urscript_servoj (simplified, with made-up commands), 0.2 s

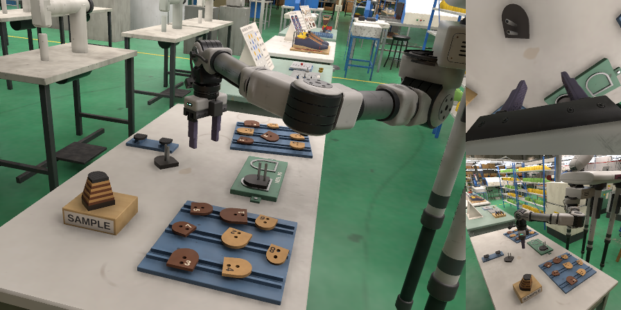R joints -60 93 85 101 85 94 -19, 741 86 101, -1 -1 -100, -37 -93 1, 70. Torso joints 611. Base. Camera 345 1025 494, 29 -87 -39, -93 -35 8
servoj([-1.0543, 1.6268, 1.4847, 1.7587, 1.4851, 1.6457, -0.3365])
rq_move(93)
set_torso([0.611])
set_base([0.000, 0.000, 0.0000])

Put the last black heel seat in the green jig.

servoj([-0.9200, 1.6284, 1.5007, 1.5327, 1.5057, 1.6388, -0.1065])
set_base([0.000, 0.000, -0.0001])
